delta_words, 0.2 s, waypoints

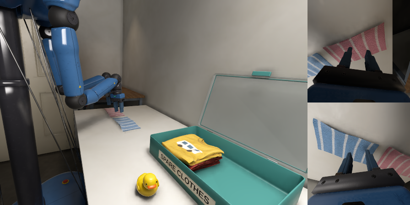R -232 302 1004, 11 99 3, -88 8 47, 40. L -363 303 1218, 9 99 9, 3 -9 100, 40. Base. Camera 1169, 1 22 97, 100 -6 0

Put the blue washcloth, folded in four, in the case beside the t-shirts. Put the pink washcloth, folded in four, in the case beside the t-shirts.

R right 19 down 1 near 10 cw 7 tipleft 2 L right 14 down 1 near 3 tipnear 2 ccw 8 tipleft 1 B500500500
